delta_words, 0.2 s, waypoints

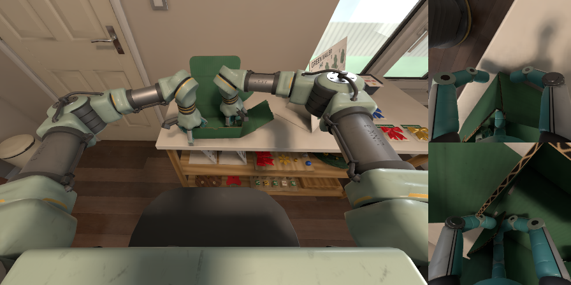R 91 463 502, 20 95 25, -98 20 1, 1, tips 0 -15 132, 4 2 130, -6 1 130. L -94 468 409, -1 100 7, -89 -4 46, 42, tips 0 28 132, 24 -14 132, -28 -15 133. Base. Head 0 52. Camera 490, 0 79 62, 100 0 0

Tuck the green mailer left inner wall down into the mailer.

R down 11 near 2 tipnear 1 close 1t500515491i485492486m519492485 L left 4 down 1 away 4 tipaway 2 cw 11 tipleft 1 close 2t500500499i500500500m504501499 B500500500 E500500
